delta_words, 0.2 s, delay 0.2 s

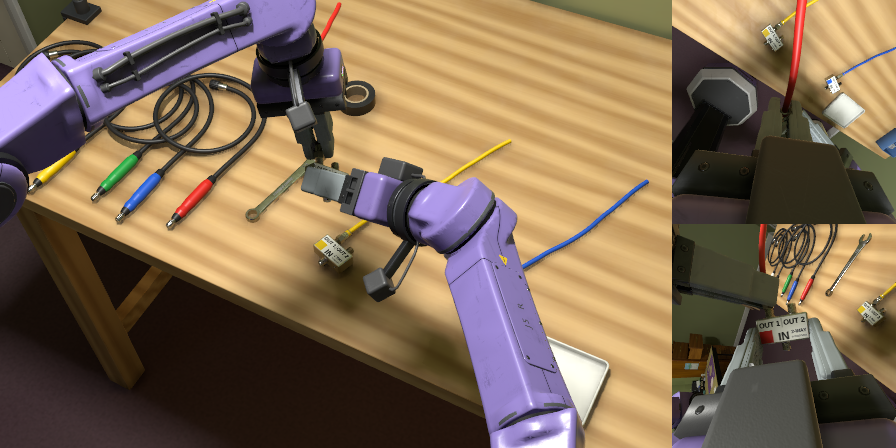R -67 810 682, -67 41 62, 66 71 25, 54. L -82 786 730, 11 99 0, 99 -11 -5, 11. Camera 1865, -6 79 61, 100 8 0

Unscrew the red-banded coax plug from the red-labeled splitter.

R down 1 near 1 tipaway 0 close 10 L left 1 up 1 away 2 cw 2 tipright 5 open 15
